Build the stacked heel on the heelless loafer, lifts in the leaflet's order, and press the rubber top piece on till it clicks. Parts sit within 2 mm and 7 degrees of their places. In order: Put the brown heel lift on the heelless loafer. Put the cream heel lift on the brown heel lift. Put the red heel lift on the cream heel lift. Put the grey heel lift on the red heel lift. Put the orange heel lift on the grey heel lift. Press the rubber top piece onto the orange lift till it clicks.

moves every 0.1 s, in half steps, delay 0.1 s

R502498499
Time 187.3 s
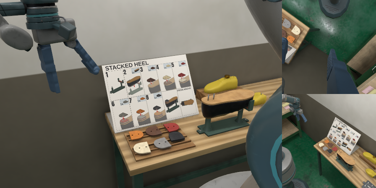C524 R455550368500600501423500436090e515434313

R511498511500504500500
R524498529500510500495
R542498556499520503500
R559500582497532503496
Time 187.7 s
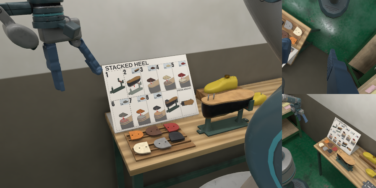C524 R458550372500600500420500440085e515435315

R570506599498546505500
R574516604498556505496
R572532600500564506500
R570546599500568506496
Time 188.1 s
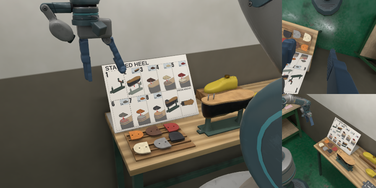C524 R472552393495600498405495471077e519437325

R565560593500570506500
R561572588502570506500
R558580585505570507500
R556584581505570507500
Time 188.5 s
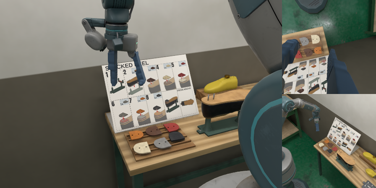C524 R485566413490600501403490521073e522445340

R555584579507570506500
R555586579507570506500
R554586582509568505500
R556586581508566503500
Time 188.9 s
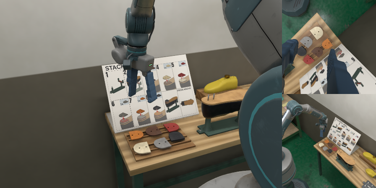C524 R497585431488599509426485565073e526456354

R555586579507558501500
R555588577507548501500
R546588566507536501500
R533588549506522500500
